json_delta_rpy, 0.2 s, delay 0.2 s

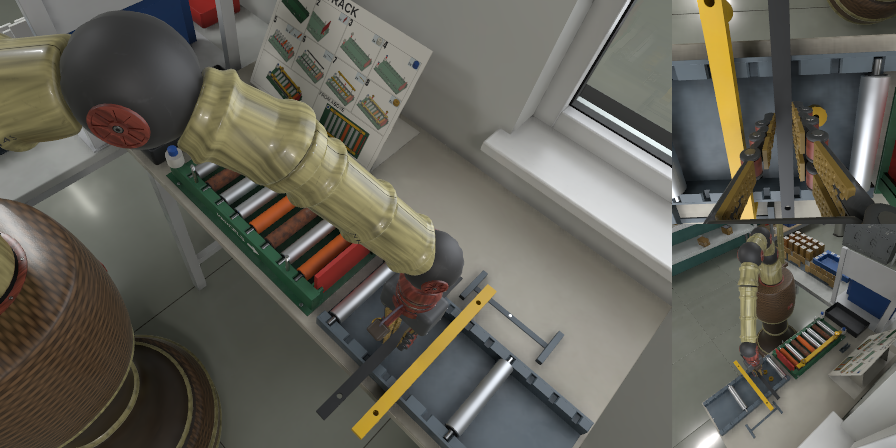R 407 -566 852, -1 1 -100, 18 98 0, 19. Camera 58 -618 1694, 48 27 -84, 57 -82 6

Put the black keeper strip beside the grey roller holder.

{"arm": {"position": {"x": 0.4, "y": -0.9, "z": -0.8}, "grip": 0.25}}
